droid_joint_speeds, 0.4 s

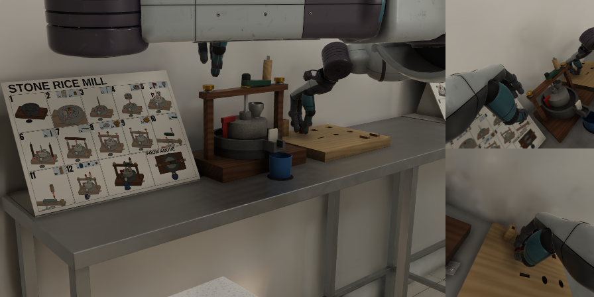R joints 95 56 -79 104 39 -67 68, 798 -292 61, 4 -2 -100, 98 -19 5, 6, tips 22 45 153, 34 70 155, 9 71 154. L joints 113 76 -82 137 50 -45 55, 634 189 304, 35 -24 -91, -84 36 -41, 40, tips 22 -28 153, 34 -89 155, 9 -88 154. Torso joints 432. Base. Camera -373 957 419, 76 -60 -25, -62 -78 0

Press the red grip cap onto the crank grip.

[0.26, 0.02, 0.07, 0.17, 0.31, -0.15, -0.22, 1.00, 0.000, 0.000, 0.000, 0.000, 0.000, 0.000, 0.000, 0.000, 0.000, 0.00, 0.00, 0.00, -0.01, 0.00, 0.00, 0.00, 0.66, 0.000, 0.000, 0.000, 0.000, 0.000, 0.000, 0.000, 0.000, 0.000, -0.001, 0.000, 0.000, 0.000]
